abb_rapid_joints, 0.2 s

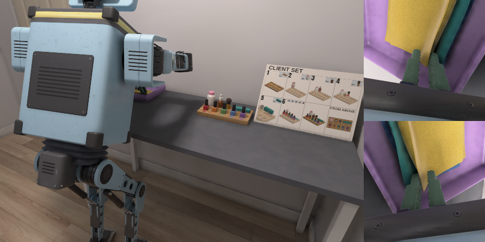R joints 105 12 -98 101 49 -88 13, 512 -4 838, 47 -9 -88, 87 -16 48, 12. L joints 98 49 -87 110 51 -67 -33, 560 209 840, 47 -9 -88, -86 16 -48, 15. Torso joints 405. Base. Camera -715 -590 1314, 86 24 -45, 27 -96 1
T_ROB_R: MoveAbsJ [105.4,11.7,-97.6,100.6,49.3,-88.5,13.2], vmax, fine, tool0;
T_ROB_R: g_MoveTo 12.1;
T_ROB_L: MoveAbsJ [98.1,48.9,-86.7,110.5,50.7,-67.2,-32.7], vmax, fine, tool0;
T_ROB_L: g_MoveTo 14.9;
Set_torso [405.4];
Set_base [0.0,0.0,0.0];

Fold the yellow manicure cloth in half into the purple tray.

T_ROB_R: MoveAbsJ [105.6,11.7,-97.4,100.2,49.5,-88.3,12.7], vmax, fine, tool0;
T_ROB_R: g_MoveTo 18.4;
T_ROB_L: MoveAbsJ [98.3,48.6,-86.6,110.1,51.0,-67.4,-33.0], vmax, fine, tool0;
T_ROB_L: g_MoveTo 20.2;
